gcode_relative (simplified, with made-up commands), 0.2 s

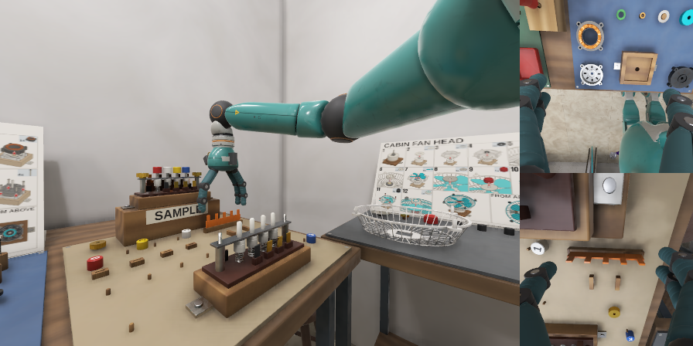R 591 -371 66, 0 1 -100, 10 -99 -1, 116, tips 0 -67 145, 12 66 147, -12 66 147. L 423 285 272, 0 0 -100, 0 -100 0, 126, tips 0 75 145, 12 -74 147, -12 -74 147. Base. Head -46 1. Camera 159 -65 158, 70 -72 -2, -72 -70 0

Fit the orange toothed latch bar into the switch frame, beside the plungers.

T1 G91 G1 X0.7 Y0.6 Z-13.3 A0.0 B0.0 C0.0 S116.0
